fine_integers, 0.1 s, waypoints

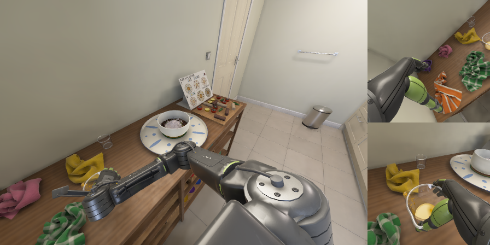R 503 56 87, 38 38 -84, 78 -62 8, 96, tips 15 -6 124, 21 115 119, 3 106 126, -13 102 124, -28 101 104. L 292 441 468, 0 0 -100, -100 0 0, 96, tips 15 12 123, 21 -106 124, 4 -106 125, -13 -107 122, -28 -104 102. Base. Head -40 37. Camera 89 -53 614, 61 -51 -60, -64 -77 0
50320,5600,8679,-25552,-12737,-7946,9600,1470,-625,12425,2050,11502,11861,274,10585,12638,-1327,10176,12360,-2814,10072,10431,29226,44064,46764,22201,-22196,10,9600,1503,1198,12309,2111,-10565,12424,398,-10619,12530,-1255,-10691,12154,-2814,-10436,10222,0,0,0,-6975,6489

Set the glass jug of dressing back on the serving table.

50265,5537,8197,-25598,-12774,-7879,8771,1343,2892,12605,1947,9275,12533,551,7892,12544,-1227,9901,12445,-2813,10070,10434,29222,44076,46760,22210,-22209,10,9600,1501,1198,12309,2112,-10565,12424,397,-10619,12530,-1257,-10691,12154,-2815,-10436,10223,12,2,0,-6875,6492
